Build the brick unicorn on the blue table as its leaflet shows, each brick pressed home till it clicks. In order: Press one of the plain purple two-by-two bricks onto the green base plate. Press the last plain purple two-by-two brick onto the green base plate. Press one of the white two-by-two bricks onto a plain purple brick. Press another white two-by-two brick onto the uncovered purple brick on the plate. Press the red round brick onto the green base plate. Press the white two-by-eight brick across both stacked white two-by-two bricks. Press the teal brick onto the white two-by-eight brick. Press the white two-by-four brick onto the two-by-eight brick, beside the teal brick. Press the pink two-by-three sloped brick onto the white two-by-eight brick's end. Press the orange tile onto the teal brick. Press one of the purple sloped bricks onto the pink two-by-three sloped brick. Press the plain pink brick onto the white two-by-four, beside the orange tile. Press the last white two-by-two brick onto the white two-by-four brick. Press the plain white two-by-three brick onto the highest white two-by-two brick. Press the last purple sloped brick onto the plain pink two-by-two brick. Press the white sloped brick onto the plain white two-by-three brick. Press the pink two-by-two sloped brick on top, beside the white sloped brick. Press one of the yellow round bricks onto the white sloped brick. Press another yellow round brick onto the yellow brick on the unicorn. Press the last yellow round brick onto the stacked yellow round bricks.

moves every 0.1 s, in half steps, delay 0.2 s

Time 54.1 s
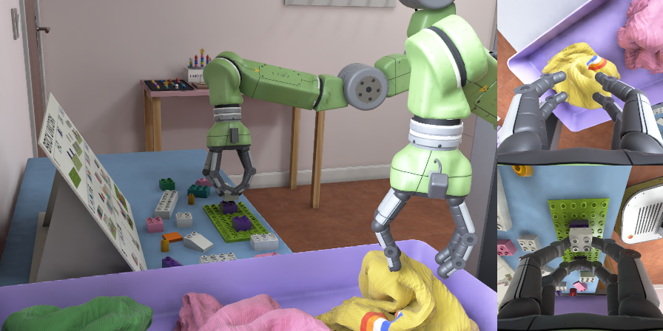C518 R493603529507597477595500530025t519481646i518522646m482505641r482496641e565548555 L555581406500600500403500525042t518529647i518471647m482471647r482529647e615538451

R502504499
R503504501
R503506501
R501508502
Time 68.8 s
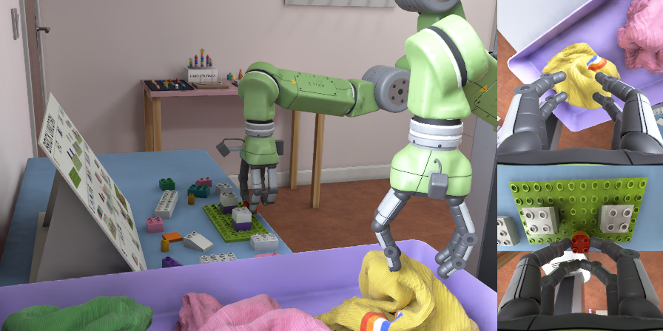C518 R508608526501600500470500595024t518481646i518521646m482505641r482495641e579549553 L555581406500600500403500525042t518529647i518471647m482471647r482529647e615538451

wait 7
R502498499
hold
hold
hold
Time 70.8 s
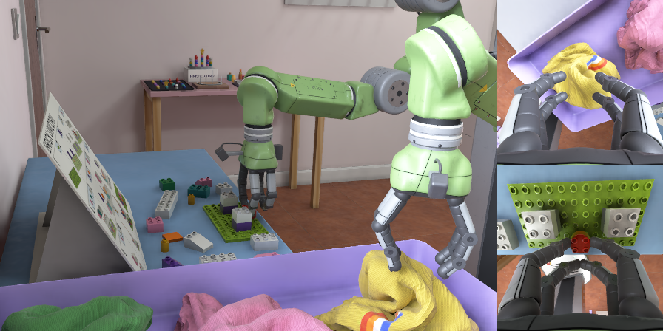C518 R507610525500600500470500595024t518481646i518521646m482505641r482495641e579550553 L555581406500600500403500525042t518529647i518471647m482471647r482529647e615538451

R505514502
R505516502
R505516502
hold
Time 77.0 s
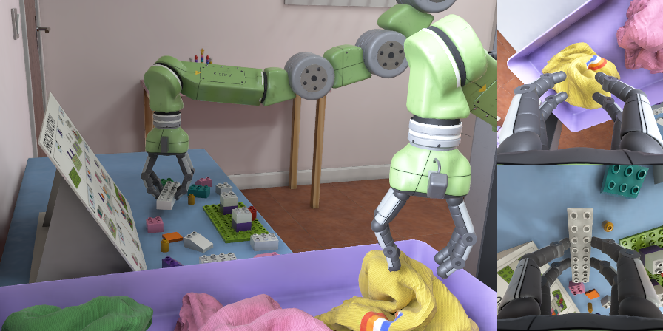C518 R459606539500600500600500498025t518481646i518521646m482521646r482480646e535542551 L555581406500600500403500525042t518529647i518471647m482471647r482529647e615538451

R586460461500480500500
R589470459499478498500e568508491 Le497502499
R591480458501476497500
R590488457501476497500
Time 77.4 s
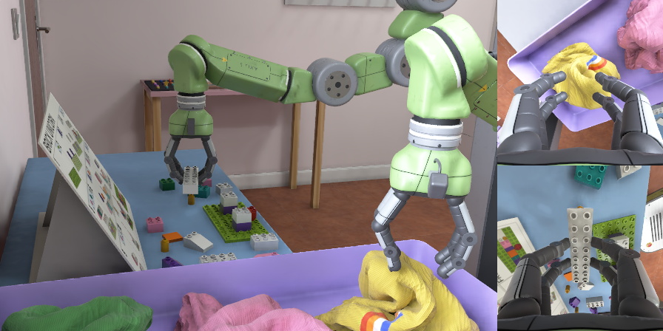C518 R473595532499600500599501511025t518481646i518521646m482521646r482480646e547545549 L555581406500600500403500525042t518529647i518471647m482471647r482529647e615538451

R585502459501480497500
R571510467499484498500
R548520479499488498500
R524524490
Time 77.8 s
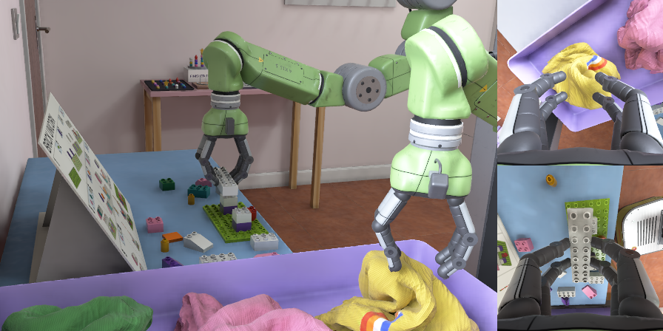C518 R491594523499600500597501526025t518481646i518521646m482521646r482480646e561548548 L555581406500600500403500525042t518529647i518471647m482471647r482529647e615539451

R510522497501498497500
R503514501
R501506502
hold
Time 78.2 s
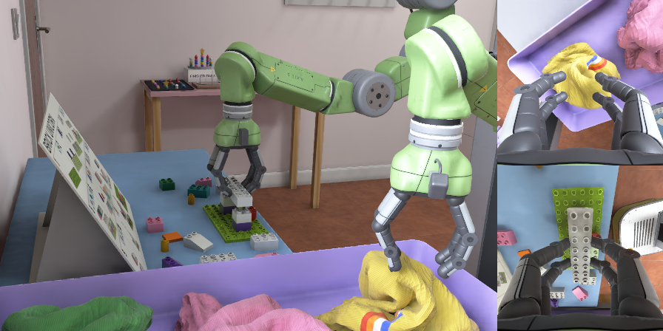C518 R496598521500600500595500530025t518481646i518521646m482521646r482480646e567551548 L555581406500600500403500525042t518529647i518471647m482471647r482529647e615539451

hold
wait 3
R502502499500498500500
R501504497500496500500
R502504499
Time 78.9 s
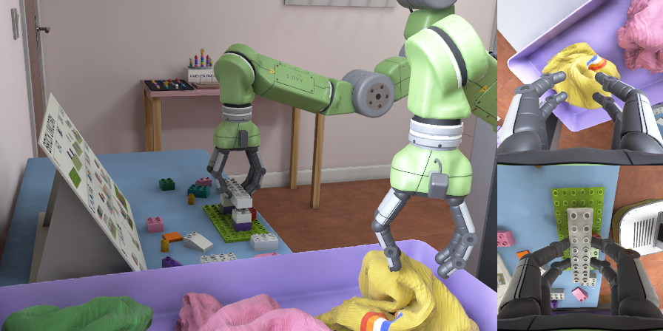C518 R496599521500600500595499530025t518481646i518521646m482521646r482480646e566551548 L555581406500600500403500525042t518529647i518471647m482471647r482529647e615539451

R503504501
R503506501
R500506500
R500504500
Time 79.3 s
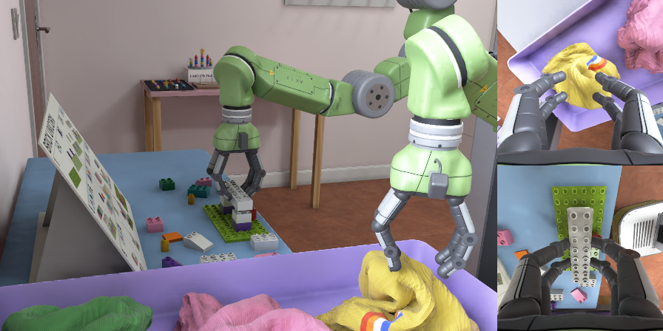C518 R496600521501600501595499532025t518481646i518521646m482521646r482480646e566551548 L555581406500600500403500525042t518529647i518471647m482471647r482529647e615539451

R503504501
R503506501
hold
hold
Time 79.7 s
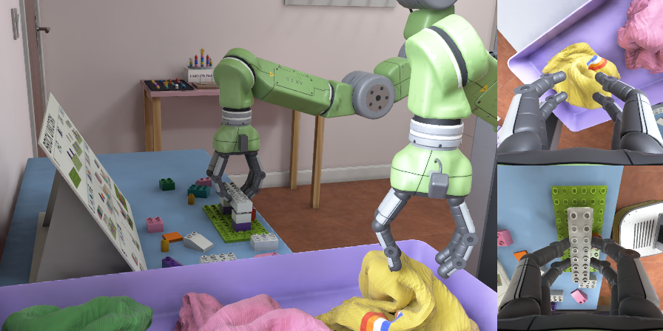C518 R496601521500600500595500532025t518481646i518521646m482521646r482480646e566552548 L555581406500600500403500525042t518529647i518471647m482471647r482529647e615539451

R503500501
R503496501
R501494502
hold
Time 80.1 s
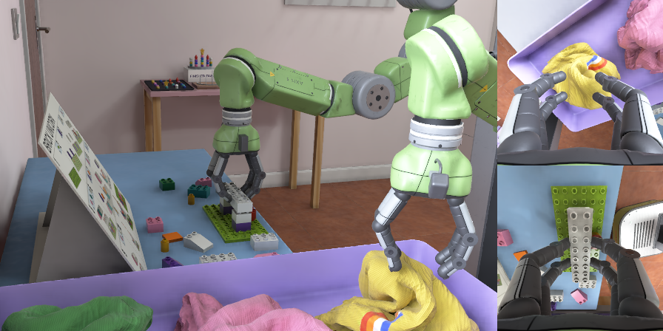C518 R496601521500600501595499532025t518481646i518521646m482521646r482480646e566552548 L555581406500600500403500525042t518529647i518471647m482471647r482529647e615539451

R501498502
R501502502
R500506500
R500506500
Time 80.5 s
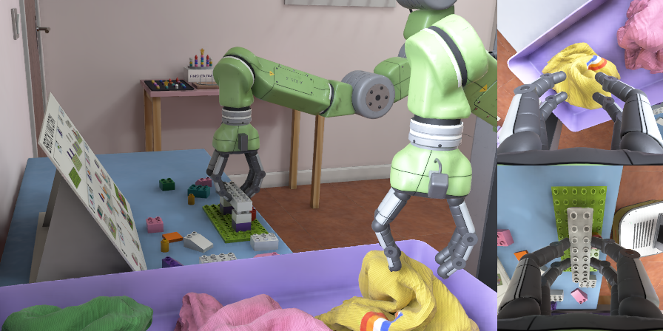C518 R496601521501600500595499532025t518481646i518521646m482521646r482480646e566552548 L555581406500600500403500525042t518529647i518471647m482471647r482529647e615539451

Rr500538479
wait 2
R503500501
R503496501
R502494499
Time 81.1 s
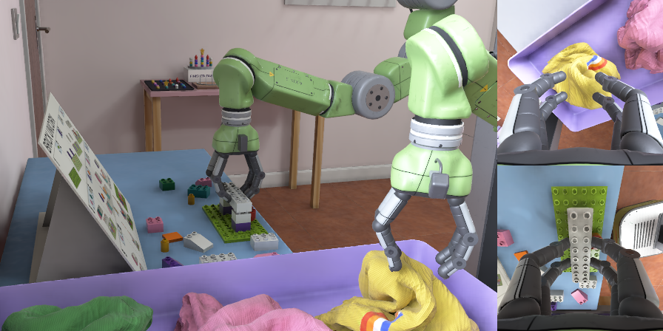C518 R495601521500600500595500532025t518481646i518521646m482521646r482480646e566552548 L555581406500600500403500525042t518529647i518471647m482471647r482529647e615539451

R500494500
R500498500
R501502502
R501502502
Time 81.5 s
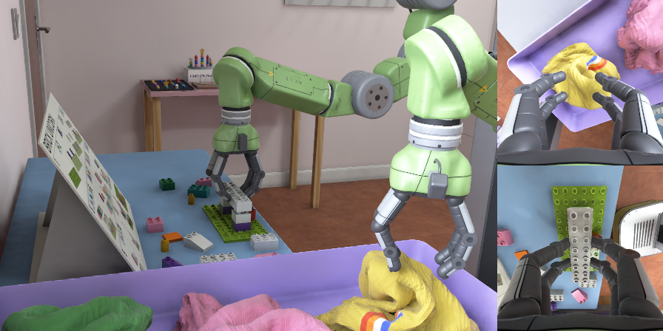C518 R495600521501600501595499532025t518481646i518521646m482521646r482480646e566552548 L555581406500600500403500525042t518529647i518471647m482471647r482529647e615539451

hold
R500500500
R502500499
R504498498
R504498500
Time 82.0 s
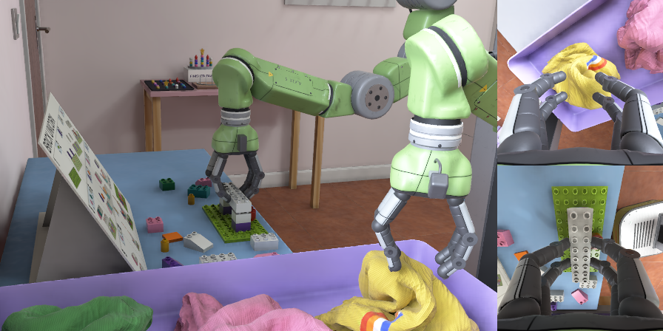C518 R495601521501600500595499532025t518481646i518521646m482521646r482480646e566552548 L555581406500600500403500525042t518529647i518471647m482471647r482529647e615539451

R504500503
R503500505
R502500504
R500500500
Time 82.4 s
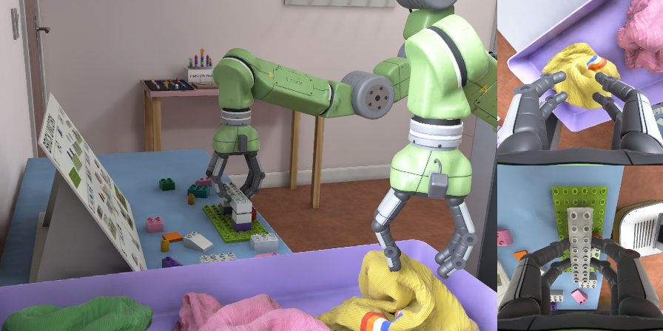C518 R495601521500600500595499532025t518481646i518521646m482521646r482480646e566552548 L555581406500600500403500525042t518529647i518471647m482471647r482529647e615539451

hold
R500504500
hold
hold
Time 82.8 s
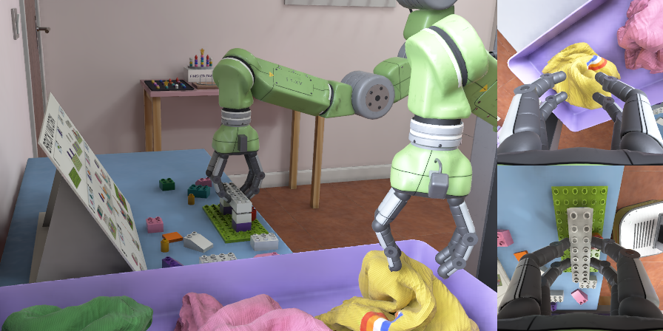C518 R495601521500600500595499532025t518481646i518521646m482521646r482480646e566552548 L555581406500600500403500525042t518529647i518471647m482471647r482529647e615539451

hold
R505514502
R508526502
R509534504
R509536504r500539478
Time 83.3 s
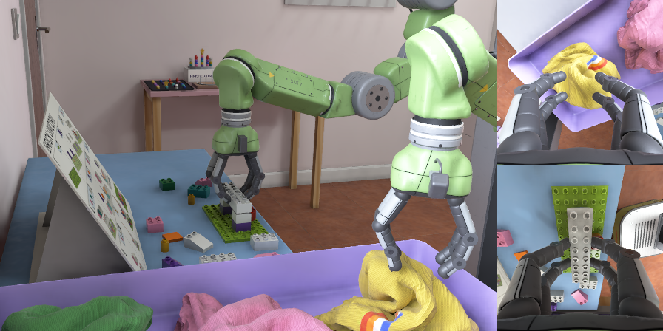C518 R495602521500600500595500532025t518480646i518521646m482520646r482480645e566552548 L555581406500600500403500525042t518529647i518471647m482471647r482529647e615539451

R509536504
hold
hold
R506528503501500497500t500515494i500478492m500479492r500522492
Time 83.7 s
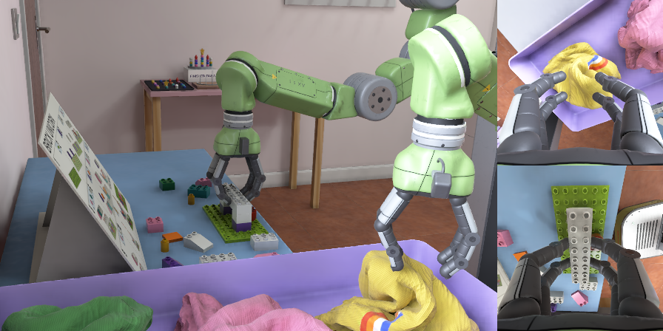C518 R495602521498600500595502532025t518480646i518521645m482520645r482479645e567553548 L555581406499600500403500525042t518529647i518471647m482471647r482529647e615539450

R506520503t500499500i500499500m500499500r500500501
R505512502t500499500i500500501m500500501r500499500
R505506502500500500500t500499500i500501500m500501500r500499500
R503494501t500499500i500501500m500501500r500500499
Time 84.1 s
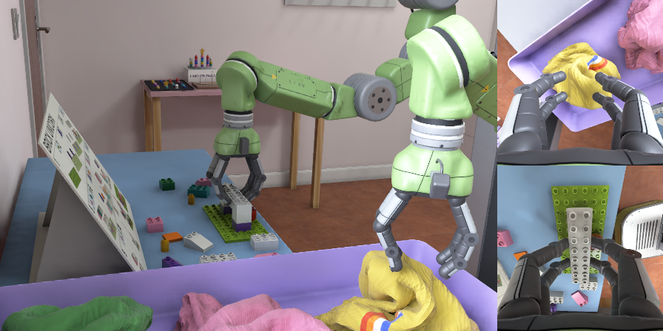C518 R496603521499600500595501532028t518478646i518522646m482521645r482477646e567553548 L555581406500600500403500525042t518529647i518471647m482471647r482529647e615539450

R503484501t500498500i500502500m500502500r500499500
R502472499t500491500i500509500m500509500r500492500
R499466503500498500500t500486500i500514500m500515500r500486500
R492464515500488500500t500483501i500517501m500517501r500483501
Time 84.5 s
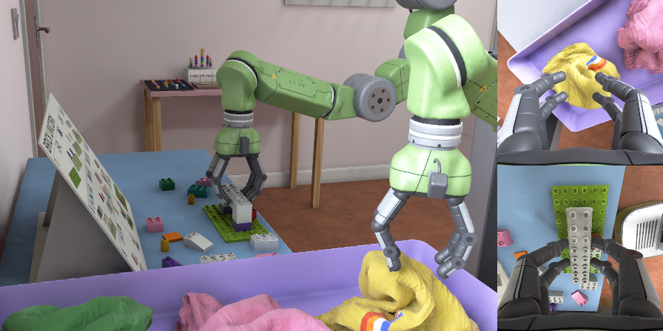C518 R496601521498600500595502531033t518476646i518524646m482524646r482476646e568553548 L555581406500600500403500525042t518529647i518471647m482471647r482529647e615539451

R484466533500478500500i500512500
R472474558500460500500r500493500
R460484578499446498500m500503500r500497500
R454494588499440498500
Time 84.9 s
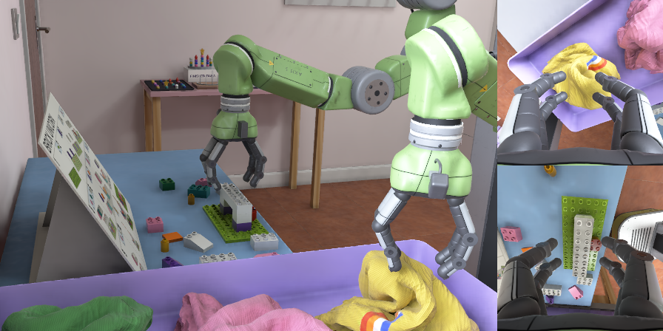C518 R493594526498600500590502543068t518458647i518541647m482541647r482459647e566549549 L555581406500600500403500525042t518529647i518471647m482471647r482529647e615539451

R452504589502436499500
R454512588503436501500
R456518587501438502500
R457526582501442502500
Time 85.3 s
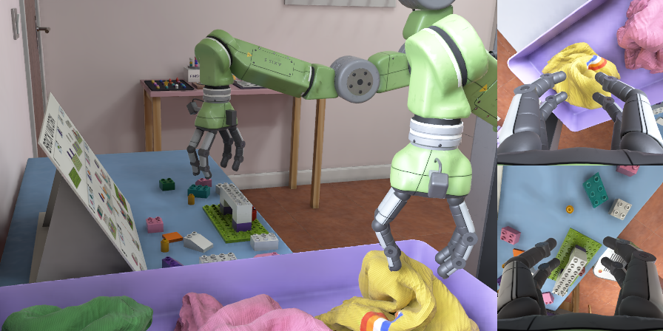C518 R483594544500600499562500578070t518457647i518543646m482543647r482457647e560544554 L555581406500600500403500525042t518529647i518471647m482471647r482529647e615539451

R461534573501448502500
R476538549501464502500
R489538526501480502500
R496528509501492502500
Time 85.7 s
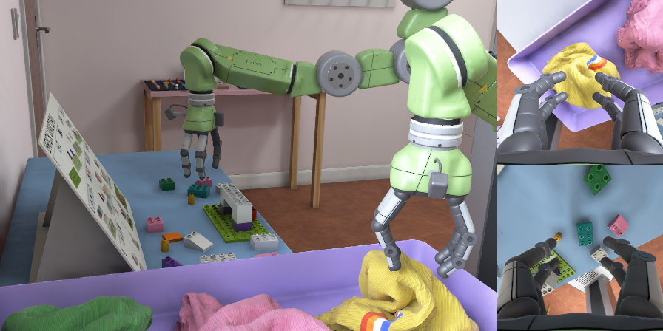C518 R474600561500600499527501596070t518457647i518543646m482543647r482457647e552542560 L555581406500600500403500525042t518529647i518471647m482471647r482529647e615539451

R501516502
R502506499
hold
hold
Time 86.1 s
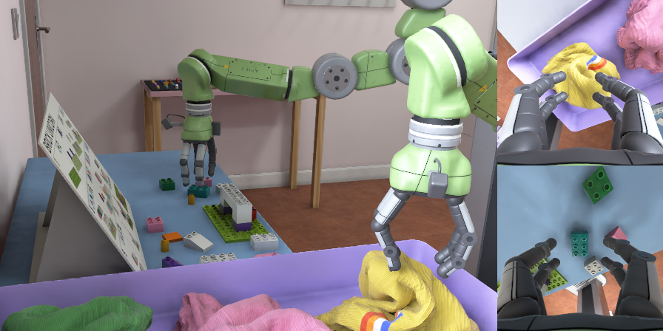C518 R473606563500600500521500598070t518457647i518543646m482543647r482457647e550544561 L555581406500600500403500525042t518529647i518471647m482471647r482529647e615539451

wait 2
R504510498t500505500i500494500m500494500r500506500
R504522498t500511500i500489500m500489500r500511500
R503526501t500512500i500488500m500488500r500512500
R503524501t500512500i500488500m500488500r500512500
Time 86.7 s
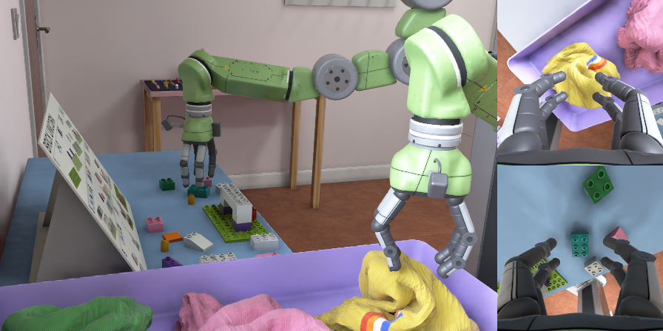C518 R473607563500600500521500598068t518458647i518542646m482542647r482458647e551544561 L555581406500600500403500525042t518529647i518471647m482471647r482529647e615539451

R503518501t500513500i500488500m500488500r500512500
R503512501t500513500i500488500m500488500r500512500
Rt500513500i500488500m500488500r500513500
Rt500502499i500497499m500497499r500503499
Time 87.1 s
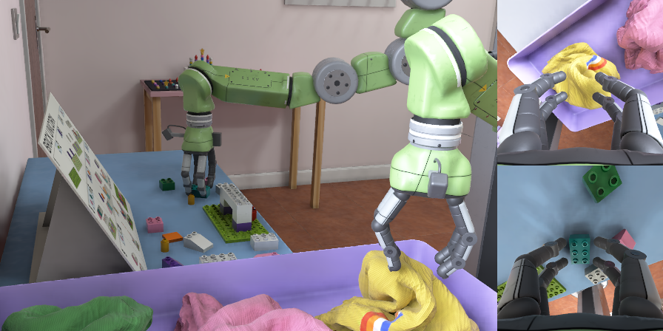C518 R474612563500600500521500598037t518474647i518527647m482527647r482473647e551546561 L555581406500600500403500525042t518529647i518471647m482471647r482529647e615539451

Rt500512494i500482493m500483493r500516493
R502500499t500524488i500467484m500468484r500531484
R502486499t500531483i500458476m500459476r500541476
R504468498t500530484m500460477r500539477
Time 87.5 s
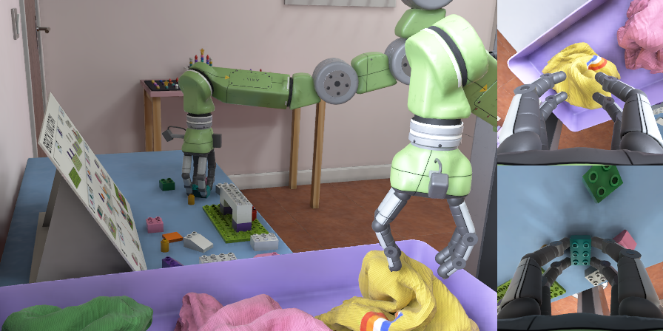C518 R473613563500600500521500598027t518479647i518522647m482522647r482479647e551547561 L555581406500600500403500525042t518529647i518471647m482471647r482529647e615539451

R507444492500506500500i500459477r500539478
R513430477500514500500t500529485r500538479
R526430455502528499500
R536436436502542499500
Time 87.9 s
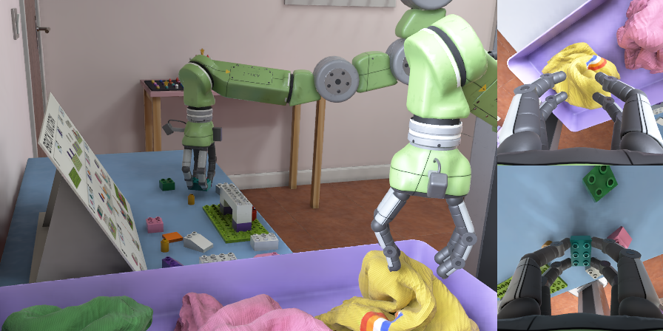C518 R474607562500600500523501597025t518481646i518522646m482521646r482480645e551545561 L555581406500600500403500525042t518529647i518471647m482471647r482529647e615539451

R542448421500550500500
R544460416499554498500
R545470415499554498500
R547476414499556498500
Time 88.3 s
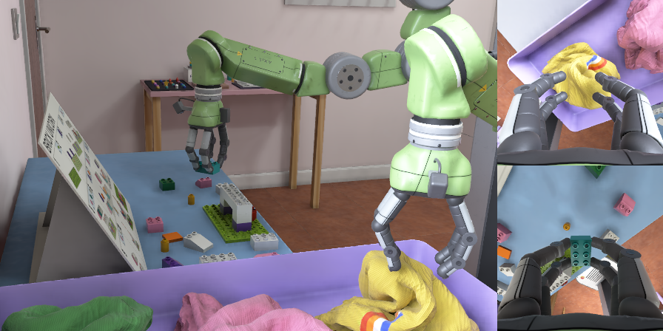C518 R480594549499600500549500587025t518481646i518522646m482521646r482480645e557543556 L555581406500600500403500525042t518529647i518471647m482471647r482529647e615539451

R547484414499556498500
R545490415499556498500
R544500420499552498500
R538510430499544498500
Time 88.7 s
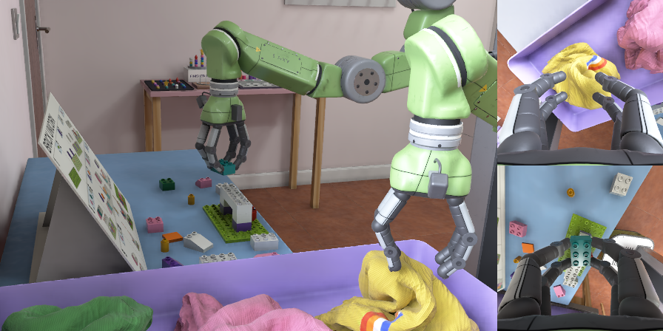C518 R488589533499600500576500565025t518481646i518522646m482521646r482480645e562544550 L555581406500600500403500525042t518529647i518471647m482471647r482529647e615539451

R526520455500528500500
R513526477500516500500
R505524493
R502514499
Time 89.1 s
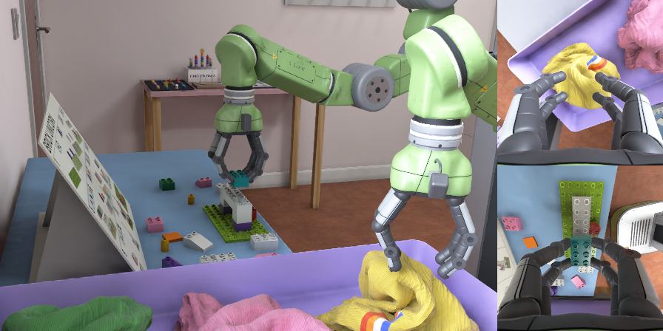C518 R496590517500600501594500534025t518481646i518522646m482521646r482480645e565548546 L555581406500600500403500525042t518529647i518471647m482471647r482529647e615539451

R501506502
R501500502498500501500
hold
hold
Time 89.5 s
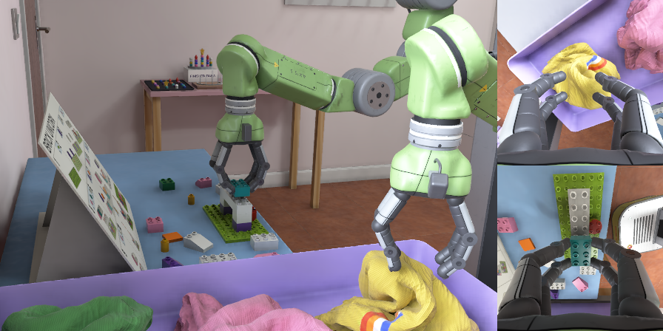C518 R497594515500600501595500530025t518481646i518522646m482521646r482480645e566550546 L555581406500600500403500525042t518529647i518471647m482471647r482529647e615539451

hold
hold
R501500502
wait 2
Rt500528486i500458476r500538480
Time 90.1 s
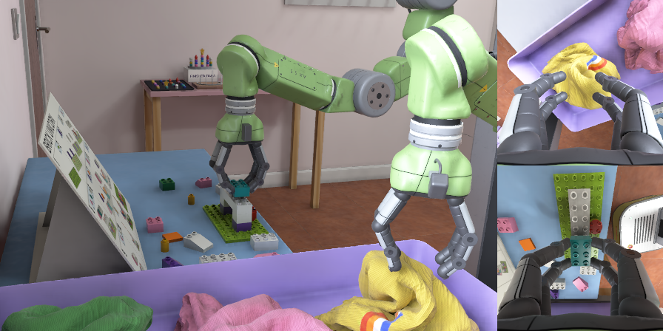C518 R497594515500600500595500530025t518481646i518522646m482521646r482480645e566550546 L555581406500600500403500525042t518529647i518471647m482471647r482529647e615539451

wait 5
R501502502502496499500
R503504501504494498500
R502504499
R500504500
R501506502
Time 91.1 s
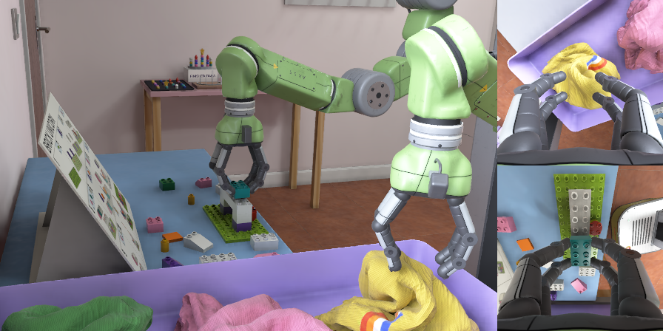C518 R497595515501600502595499532025t518481646i518522646m482521646r482480646e565550545 L555581406500600500403500525042t518529647i518471647m482471647r482529647e615539451

R503506501
R503506501
R501504502
R501504502
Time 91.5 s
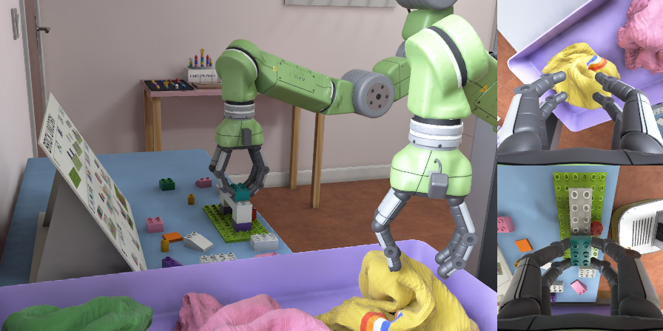C518 R497596515501600502595499532025t518481646i518522646m482521646r482480645e565551545 L555581406500600500403500525042t518529647i518471647m482471647r482529647e615539451

hold
hold
R503512501
R504522503
R506526503
